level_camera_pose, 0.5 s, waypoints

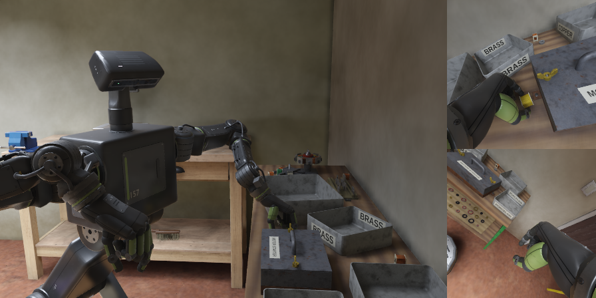R -174 347 644, -1 100 1, 100 1 -2, 13, tips 15 27 124, 15 67 126, 7 43 74, -10 40 66, -21 39 60. L 181 534 1158, 2 94 -34, -100 -1 -6, 19, tips 15 -23 124, 16 -71 125, 6 -43 74, -10 -40 66, -22 -39 60. Base. Camera 562, 0 21 98, 100 2 0
R457587411499600501600501498013t500500500i500500500m500500500r500500500l500500500 L545634539502594466400499494019t500500500i500500500m500500500r500500500l500500500 B500500500

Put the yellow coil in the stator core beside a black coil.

Rl499500500 L545633539502594466400500494009t499494501i499510500m500499500l500500499
